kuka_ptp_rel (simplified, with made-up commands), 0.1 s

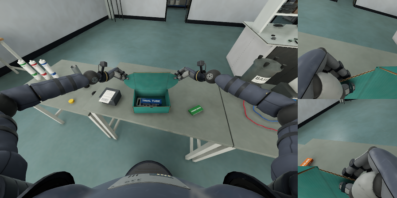R joints 68 53 -80 85 100 -20 36, 663 -181 204, 9 78 -62, 100 -8 5, 0, tips 16 41 124, 23 53 125, 5 53 125, -12 53 122, -28 51 110. L joints 79 51 -96 89 86 -12 59, 658 147 205, 11 -78 -62, -99 -9 -6, 0, tips 15 -42 124, 18 -54 125, 3 -54 125, -13 -54 122, -28 -51 109. Torso joints 736. Base. Head 0 52. Camera 126 0 641, 62 0 -78, 0 -100 0

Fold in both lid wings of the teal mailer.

R: PTP_REL {A1 2.06, A2 0.55, A3 -3.21, A4 1.50, A5 -6.06, A6 1.71, A7 8.25}
L: PTP_REL {A1 -0.72, A2 0.31, A3 0.80, A4 1.32, A5 -10.12, A6 -0.93, A7 10.49}
